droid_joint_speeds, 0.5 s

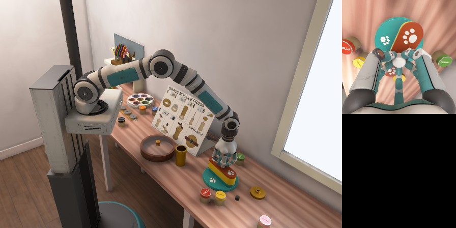R joints 5 61 72 0 47 -11, 708 -55 114, 0 0 -100, 99 11 0, 28, tips 0 -22 147, 21 -7 147, 13 18 147, -13 18 147, -21 -7 147. Torso joints 860. Base. Camera 427 -1064 1004, 0 85 -52, 100 2 4

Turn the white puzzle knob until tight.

[0.00, 0.00, -0.01, -0.01, 0.01, 1.96, 0.91, 0.000, 0.000, 0.000, 0.000, 0.000, 0.000, 0.000, 0.000, 0.000, 0.000, 0.000, 0.000, 0.000, 0.000, 0.000, 0.000, 0.000, 0.000, 0.000]
